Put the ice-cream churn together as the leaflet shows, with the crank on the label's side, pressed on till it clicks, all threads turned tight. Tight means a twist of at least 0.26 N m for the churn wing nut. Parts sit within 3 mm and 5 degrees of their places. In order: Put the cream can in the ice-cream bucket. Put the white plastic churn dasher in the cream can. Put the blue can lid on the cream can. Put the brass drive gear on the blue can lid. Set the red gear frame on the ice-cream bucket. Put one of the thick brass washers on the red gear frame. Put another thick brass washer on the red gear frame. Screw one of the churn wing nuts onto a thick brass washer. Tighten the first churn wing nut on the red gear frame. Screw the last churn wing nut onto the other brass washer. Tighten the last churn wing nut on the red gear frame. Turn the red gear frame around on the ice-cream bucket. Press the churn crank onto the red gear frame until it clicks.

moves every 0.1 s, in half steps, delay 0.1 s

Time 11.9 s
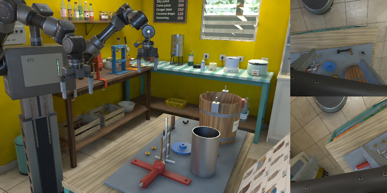C518 R431579502500600500578500562110e365489515 L508568589500600500578500563110e474490642

hold
R500496500 L500496500
R500486500e500486500 L500486500e500486500
R500472500e500472500 L500472500e500472500
R498458501e500460500 L498458501e500460500
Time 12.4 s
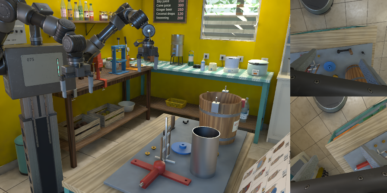C518 R431577502500600500578500562110e365488515 L508566589500600500578500563110e474489642

R498450501e498454501 L498448501e497454499
R498446501e497452504 L497446499e496450497
R500452500e499454503 L499452498e497454499
R499458498e500458500 L500458500e500458500
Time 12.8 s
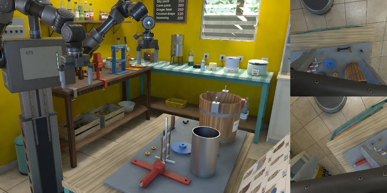C518 R431565502500600500578500562110e364476515 L507554589500600500578500563110e473477642

R500460500e499458498 L500458500e500458500
R500458500e499458498 L500458500e500458500
R500458500e500458500 L500458500e500458500
R498458501e500458500 L498458501e502458499
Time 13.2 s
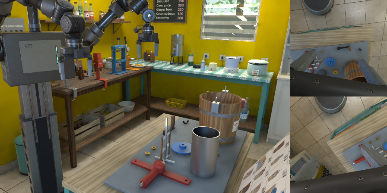C518 R431557502500600500578500562110e364470515 L508547589500600500578500563110e473470642

R498460501e500458500 L498458501e500458500
R500458500e500458500 L500458500e500458500
R499456498e500456500 L499456498e500458500
R500458500e500458500 L499460498e502460499
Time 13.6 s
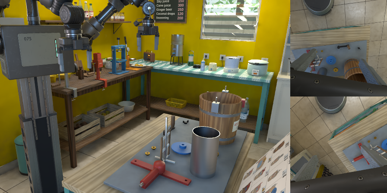C518 R431548502500600500578500562110e364461515 L508538589500600500578500563110e473461642

R500466500e501462497 L500466500e504462503
R500478500e505470496 L500478500e506470504
hold
L500498500
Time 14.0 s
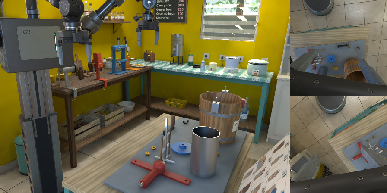C518 R431542502500600500578500562110e365453515 L508532589500600500578500563110e474454642

hold
hold
hold
hold
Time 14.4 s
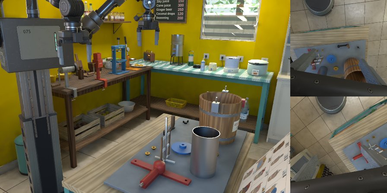C518 R431543502500600500578500562110e365453515 L508532589500600500578500563110e474453642

B500500502
B500500507
B500500514
B500500521
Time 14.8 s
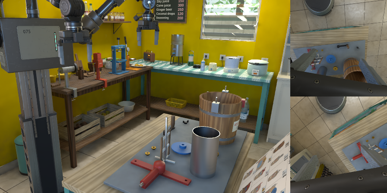C518 R433542503500600500577500564110e366453515 L508531592500600500577500564110e473453645

L500500504 B500500528
B500500534
R500498504 L500500504 B500500539
B500500545
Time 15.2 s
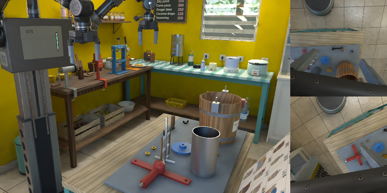C518 R440542511500600500571500570110e372453517 L508532606500600500571500570110e470453654

B500500550
R500500500 B500500556
R501500502 L499498503 B500500561
B500500565
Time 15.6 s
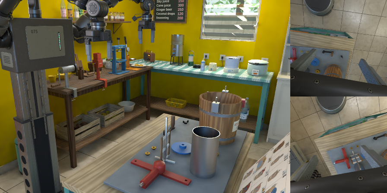C518 R456542530500600500558500582110e388453524 L505532635500600500557500582110e458453677

B500500570
B500500573
L498500501 B500500576
B500500579
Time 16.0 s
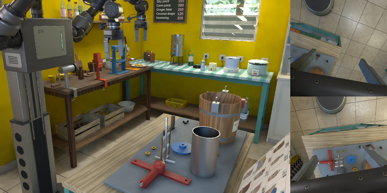C518 R469542556500600500538500592110e405453535 L494532670500600500538500592110e438453700

B500500581
B500500583
B500500584
R498498501 B500500585
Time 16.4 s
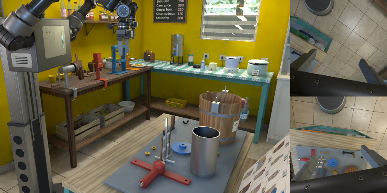C518 R476542584500600500517500598110e416453547 L476532700500600500517500599110e419453716

B500500584
L497498499 B500500586
B500500584
B500500582
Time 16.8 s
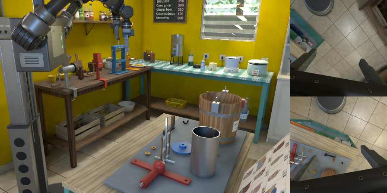C518 R476542618500600500492500600110e428453568 L446532730500600500491500600110e387453731

B500500581
B500500579
B500500576
B500500572
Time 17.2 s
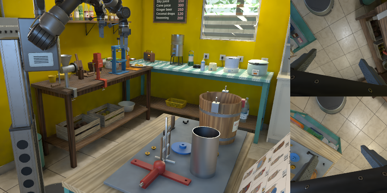C518 R468542649500600500468500595110e434453589 L412532751500600500468500595110e354453737

B500500568
L501498497 B500500564
B500500560
R501500497 B500500554
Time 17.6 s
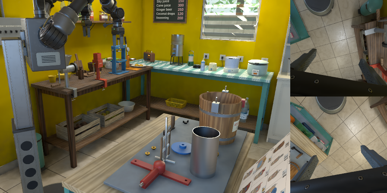C518 R454542676500600500448500585110e434453611 L377532762500600500447500585110e320453735

L503500496 B500500550
B500500544
R503500496 B500500538
B500500531
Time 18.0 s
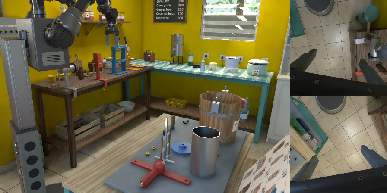C518 R445542689500600500437500578110e433453621 L357532765500600500437500578110e306453732

B500500525
L504498498 B500500519
B500500513
L504500498 B500500506
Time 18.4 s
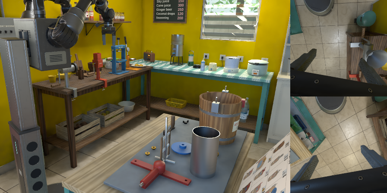C518 R438542695500600500432500573110e431453628 L346532765500600500432500573110e296453728

B503500498
B509500488
B517500477
R512504501 L511500504 B524499466
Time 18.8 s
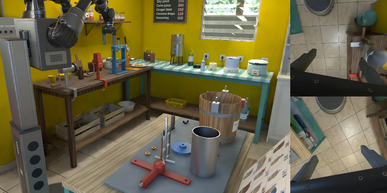C518 R441542695501600500433500574110e432453629 L350531766500600500433500574110e298453730

B532499456
R512504501 B539498448
L512502501 B545498441
R505500497 B550497434
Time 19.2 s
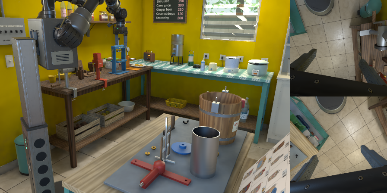C518 R465542690500600500444500583110e445453626 L385532774500600500444500583110e324453743

B554496428
B557496423
L506498495 B559496423
B560496422
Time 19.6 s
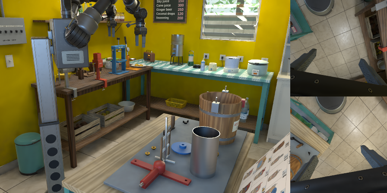C518 R500542676500600500464500593110e466453618 L441532776500600500463500593110e373453758

R500500496 B561495420
B559495422
B556496426
B552496433
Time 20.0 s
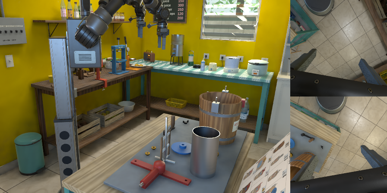C518 R535543652500600500487500599110e487453604 L501532763500600500487500599110e431453762

B548497438
B543497445
L492498502 B536498453
B529498462
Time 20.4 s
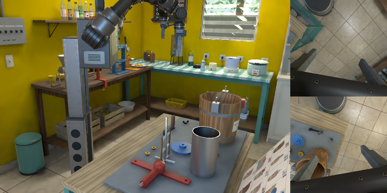C518 R559543626500600500507500600110e504453586 L548532741499600500507500600110e485453753

R493496503 B522499472
L490496502 B514499483
R492496506 L489496505 B506499492
hold
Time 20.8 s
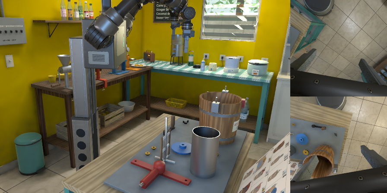C518 R565543618499600500513500599110e508453581 L560532734499600500512500599110e497453749

hold
hold
hold
hold
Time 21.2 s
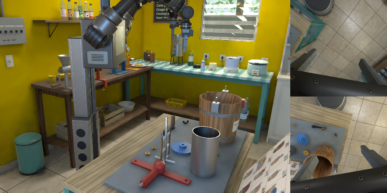C518 R563542619500600500513500599110e508453581 L558531735500600500513500599110e498453749

hold
hold
hold
hold
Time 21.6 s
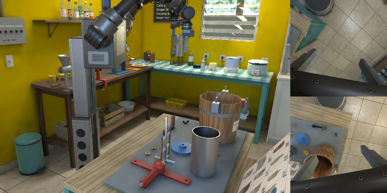C518 R564542618500600500513500599110e508453581 L560532734500600500513500599110e498453749

hold
R500514467500516500460 B500500500
R501530436500534500460
R499540410500548500460
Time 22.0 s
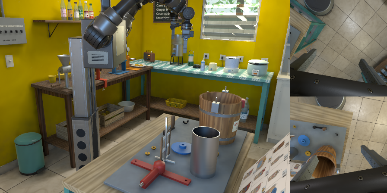C518 R564544614500600499520501598110e508453580 L559532734500600500513500599110e498453749

R496544398500554500500
R494546394500556500460e524524400
R495546396500558500460e530540386
R496548398500558500468e530554380
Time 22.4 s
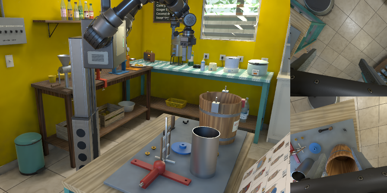C518 R563553594500600500556500583059e512455562 L559531734500600500513500599110e498453749

R498548397500558500500e522560383
R497548395500558500500e514562389
R496546393498558501500e506560400
R495546396498556501500e499560408
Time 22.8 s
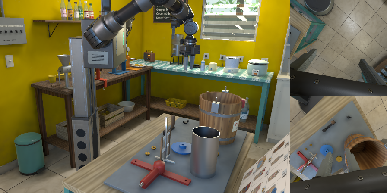C518 R563563572500600500585500552034e517467538 L560531734500600500513500599110e498453749

R496546398500556500500e492558413
R496546398499558498500e484550419
R496546398499556498500e480546430
R497548395500556500500e480558430
